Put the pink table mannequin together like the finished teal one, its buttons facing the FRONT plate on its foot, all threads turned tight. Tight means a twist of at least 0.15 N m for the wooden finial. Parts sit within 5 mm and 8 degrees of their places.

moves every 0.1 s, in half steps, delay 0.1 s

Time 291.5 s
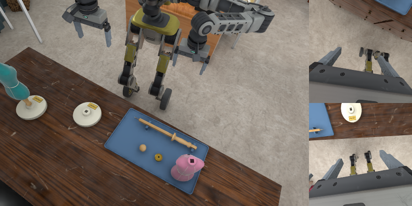C557 R455628406500600500406500534110e411584462 L551649396500600500406500534110e616605425

hold
B505500498
B517500494
B532500488
B545499483
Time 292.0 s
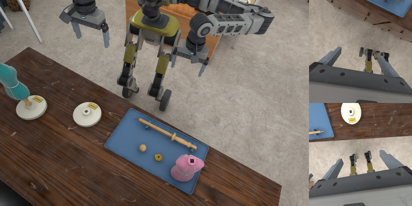C557 R453628403500600500407500536110e410584460 L548649391500600500407500535110e614605422

B552499481
B553499480
B549499482
B539499486
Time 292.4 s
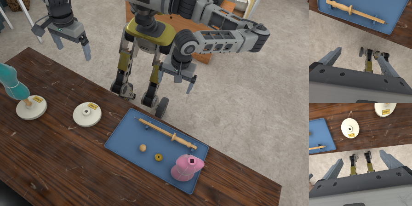C557 R438628385500600500409500541110e399584446 L533649368500600500409500541110e602605396

B524500491
B509500496
hold
hold
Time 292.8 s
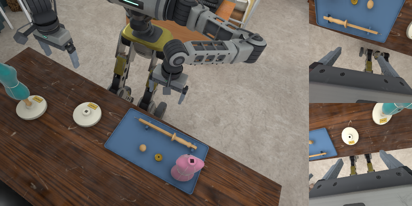C557 R432628378500600500410500543110e393584438 L526649359500600500410500543110e594605382

hold
hold
hold
R481512488486492496500 L502510489498484496460
R463528476470482491500 L502522478494466494460
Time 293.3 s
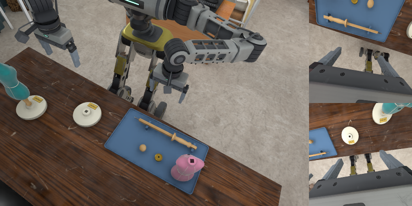C557 R432628379500600500410500543110e393584438 L526649360500600500410500543110e594605383

R450550470460474488500 L501532469492452490460
R451566473450470492500 L502538463490440489476
R457578482446468496500 L503544462488434490500
R467584496445466500500 L505544463485432490500
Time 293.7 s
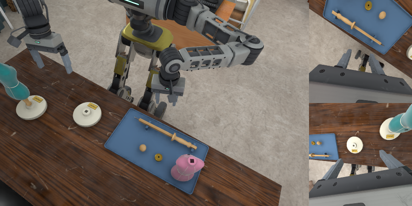C557 R423638373509596472404516524110e381595450 L527656353507600496401508509051e590606380

R480590506448464507500 L503544466482432491500
R493592515450466511500 L501544469481432493500
R505592522454466513500 L501544472480434494500e473506483
R512586526458468513500 L502542475478434493500
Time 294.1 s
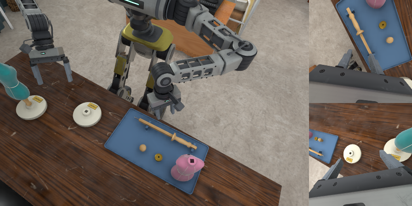C557 R418658374517579441402515491110e372610469 L527666346518598490410512458051e585609376

R514570526466474512500 L501540479477436495500
R514550519477482509500e500526526 L501540484476440497500
R510526511490490505500 L500530488481452497500
L500520493487468499500
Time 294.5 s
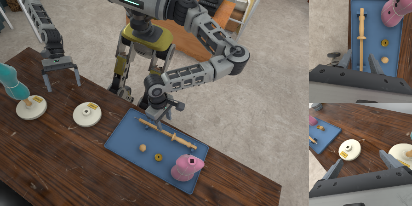C557 R421674379524564427405501469110e371620479 L528675341528595485441505419051e579611373

L499510497493484500500
hold
L500500500
L500500500500500500500
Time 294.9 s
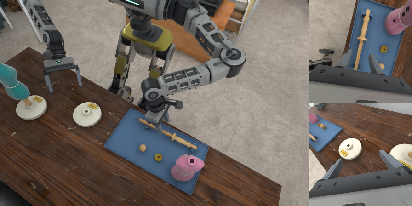C557 R421675380525563427405500468110e371620479 L528678340531594484454500411051e577612372

hold
L503504499
L510522495
L520544491
L523558491
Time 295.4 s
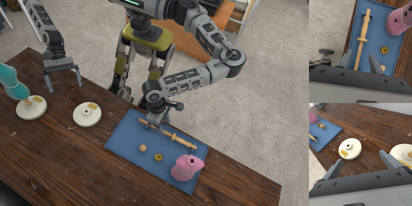C557 R421675380525563427405500468110e371620479 L528680340531594484454500411051e578613372

L521560490
L518552490
L514538493
L507520497
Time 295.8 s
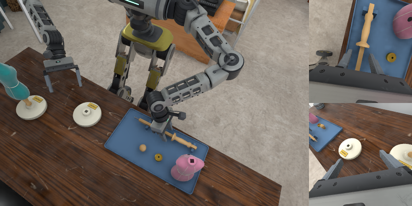C557 R421675379525563427405500468110e371620479 L533693337531594484454500411051e579618373

hold
hold
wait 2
L500500500500500500460
L500500500500500500460
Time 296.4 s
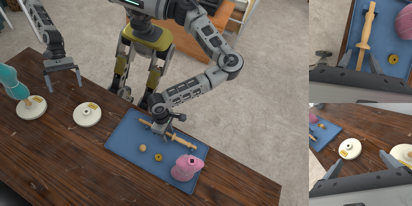C557 R421675379525563427405500468110e371620479 L534695337531594484454500411051e579618373

L500500500500500500460
L500500500500500500488
hold
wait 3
L500470500
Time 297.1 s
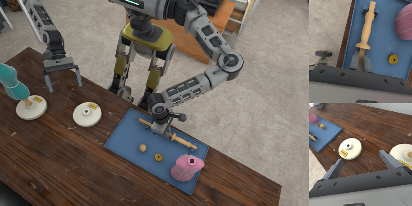C557 R421675379525563427405500468110e371620479 L534695337531594484454500411011e579618373

L493440503502500504500
L462426511510500521500
L425428521521500537500
L400434526527500551500
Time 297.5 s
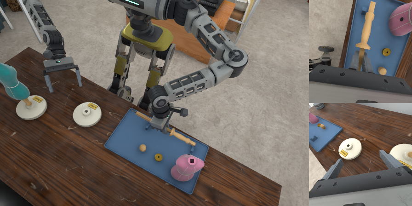C557 R421675380525563427405500468110e371620479 L530684338525596487454500411011e581615374

L385438531530500557500
L380442535530500560500e490496494
L379444534530500560500
L376444534530500560500
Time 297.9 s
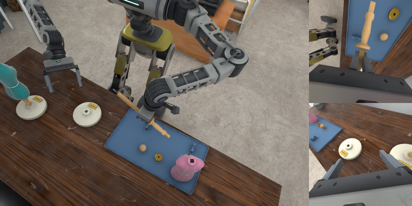C557 R421675380525563427405500468110e371620479 L503669346479597511454500411011e580613373

L376446534532500558500
L374450533530500557500
L374454533530500557500
L374460533528500553500
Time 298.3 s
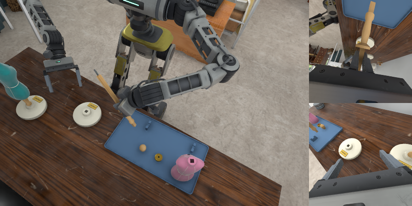C557 R421675379525563427405500468110e371620479 L476657353440574531454500411011e573618370

L377468533525500549500
L383482530521498542500
L393494526517498532500e432544499
L418506521510500521500
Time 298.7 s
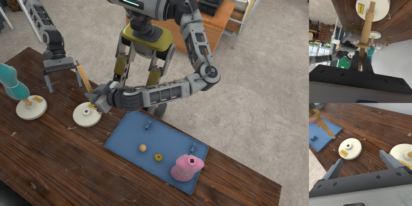C557 R421675379525563427405500468110e371621479 L453651359421546541454500411011e561629368

L445514515505500510500
L471512508
hold
hold
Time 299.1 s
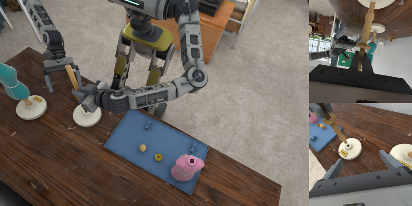C557 R421675379525563427405500468110e371620479 L439652362417535544454501411011e551634368

L502502501
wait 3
L502502501
hold
hold
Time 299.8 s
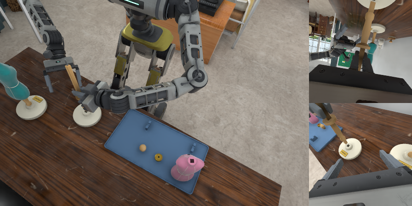C557 R421675379525563427405500468110e371620479 L439652363417535543454500411011e551634368

hold
L499502502
L498504503
L495508504
L495508504
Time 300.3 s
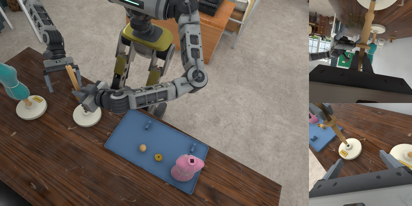C557 R421675379525563427405500468110e371620479 L439653363417536543454500411011e551635369

L495508504
L498508503
L499510502
L500510500
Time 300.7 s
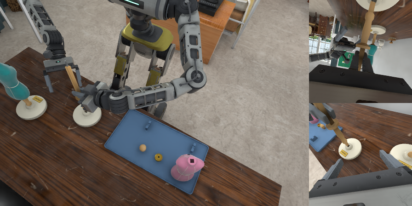C557 R421675379525563427405500468110e371620479 L438655364417536543454500411011e550636369

L500510500
L500510500
L500510500
L499514502
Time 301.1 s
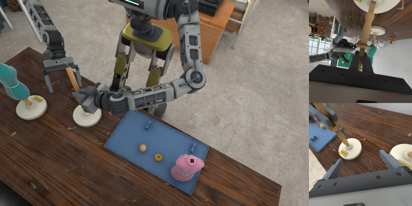C557 R421675379525563427405500468110e371620479 L438657364417535543454500411012e550637369

L499512502
L501510503
L502510501
L500510500
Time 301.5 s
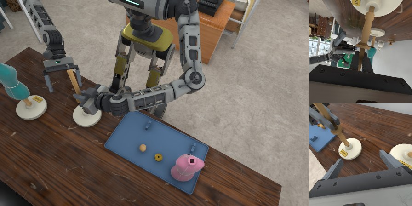C557 R421675379525563427405500468110e371620479 L438660364417536543454500411012e550638370

L499510502
L499510502
L501510503
L502510501
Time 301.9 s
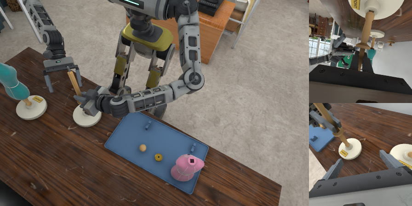C557 R421675379525563427405500468110e371620479 L438662364417536543454500411012e549639370

hold
L500504500
hold
hold
L500500500500500500500
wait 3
L500500500500500500520
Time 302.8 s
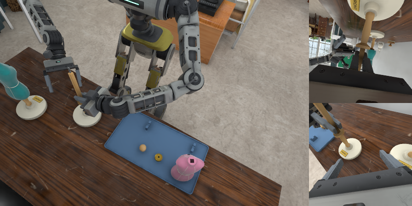C557 R421675380525563427405500468110e371620479 L438663364417535543454500411012e549640370

hold
hold
hold
hold
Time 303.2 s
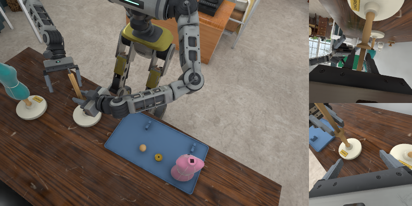C557 R421675379525563427405500468110e371620479 L438663364417535543454500411032e549640370

hold
hold
hold
L498498499
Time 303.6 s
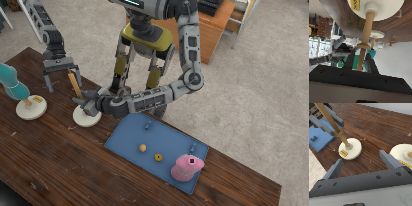C557 R421675379525563427405500468110e371620479 L438663364417535543454500411032e549640370

hold
hold
L501500498
hold
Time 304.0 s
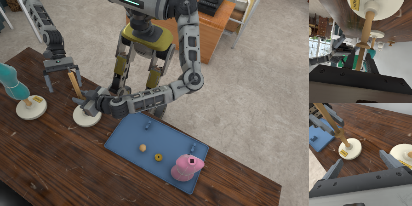C557 R421675379525563427405500468110e371620479 L438663364417535543454500411032e549640370

hold
hold
hold
hold
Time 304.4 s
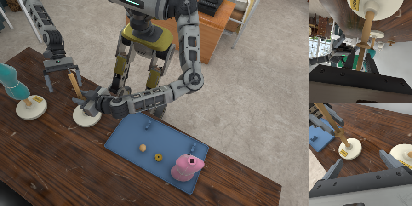C557 R421675379525563427405500468110e371620479 L438663363417535543454500411032e549640370

hold
L522490488500500500540
L543478478500500500540
L545468479499500497540
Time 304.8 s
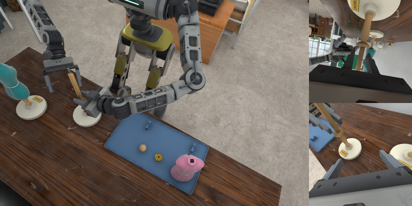C557 R421675379525563427405500468110e371620479 L441661362417536543454500411049e550639370

L533464486497498491540
L531466489490496472537
L537476486482494450500
L556488476476496437500
